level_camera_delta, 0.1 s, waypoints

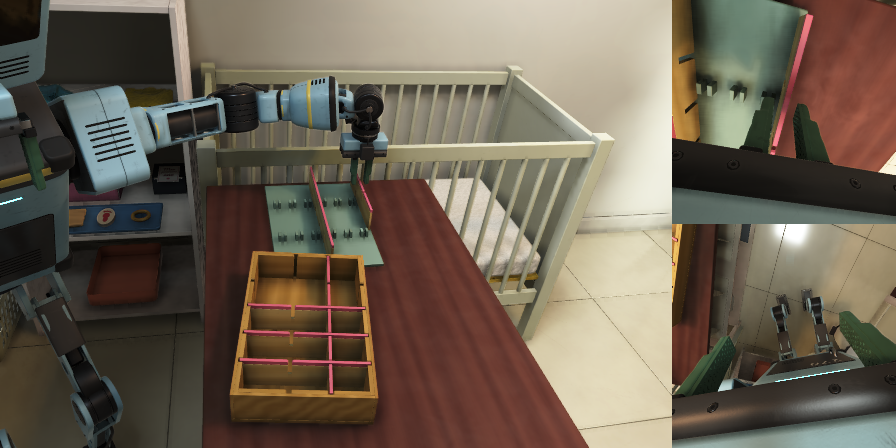R -393 367 534, 0 100 0, -75 0 -66, 110. L 113 696 1184, 0 100 -1, 98 0 18, 22. Base. Camera 772, 4 58 81, 100 -7 0

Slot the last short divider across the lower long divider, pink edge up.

R500499500 L500518500501500499500 B500500500
